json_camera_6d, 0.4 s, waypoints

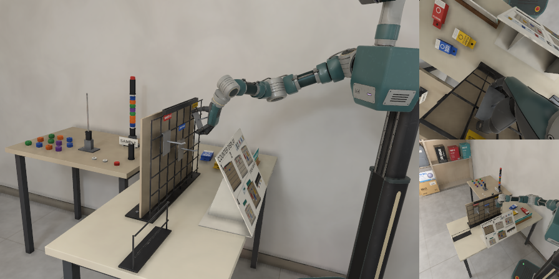R -53 -81 1386, -85 17 50, 31 93 19, 73, tips 16 4 125, 21 95 125, 4 88 125, -13 89 121, -27 89 109. Base. Camera 623, 7 -95 -29
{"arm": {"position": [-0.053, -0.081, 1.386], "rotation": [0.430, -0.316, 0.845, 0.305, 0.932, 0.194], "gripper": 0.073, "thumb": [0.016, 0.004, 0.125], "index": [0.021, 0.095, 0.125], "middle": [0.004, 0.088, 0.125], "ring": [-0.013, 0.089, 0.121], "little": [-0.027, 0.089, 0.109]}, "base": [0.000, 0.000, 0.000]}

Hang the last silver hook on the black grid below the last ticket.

{"arm": {"position": [-0.062, -0.070, 1.393], "rotation": [0.440, -0.316, 0.841, 0.296, 0.935, 0.196], "gripper": 0.058, "thumb": [0.016, 0.019, 0.125], "index": [0.020, 0.087, 0.126], "middle": [0.004, 0.088, 0.125], "ring": [-0.013, 0.087, 0.121], "little": [-0.028, 0.091, 0.108]}, "base": [0.000, 0.000, 0.000]}
